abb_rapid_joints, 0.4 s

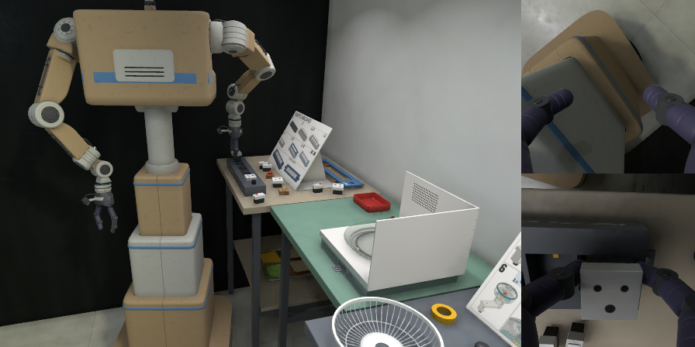R joints 68 27 -113 74 -51 -10 123, 377 -257 930, 2 4 -100, 97 25 3, 34, tips 0 -24 145, 0 27 146. L joints -30 18 -42 73 -1 -46 -77, -55 225 757, -18 -2 -98, 53 84 -11, 58, tips 0 38 146, 0 -37 147. Torso joints 755. Base. Camera -1364 -357 1454, 94 -2 -34, -1 -100 1
T_ROB_R: MoveAbsJ [68.0,27.3,-112.9,74.4,-50.8,-9.6,122.9], vmax, fine, tool0;
T_ROB_R: g_MoveTo 33.6;
T_ROB_R: Set_thumb [0.0,-23.6,144.9];
T_ROB_R: Set_index [0.0,26.6,146.0];
T_ROB_L: MoveAbsJ [-29.6,18.4,-41.6,73.0,-1.3,-45.5,-77.0], vmax, fine, tool0;
T_ROB_L: g_MoveTo 58.1;
T_ROB_L: Set_thumb [0.0,37.7,146.3];
T_ROB_L: Set_index [0.0,-37.0,146.7];
Set_torso [754.8];
Set_base [0.0,0.0,0.0];

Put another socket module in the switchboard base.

T_ROB_R: MoveAbsJ [67.4,26.9,-113.0,73.3,-50.2,-9.4,122.3], vmax, fine, tool0;
T_ROB_R: g_MoveTo 18.7;
T_ROB_R: Set_thumb [0.0,11.7,125.7];
T_ROB_R: Set_index [0.0,-24.9,114.0];
T_ROB_L: g_MoveTo 58.8;
T_ROB_L: Set_thumb [0.0,38.3,145.9];
T_ROB_L: Set_index [0.0,-38.1,146.7];
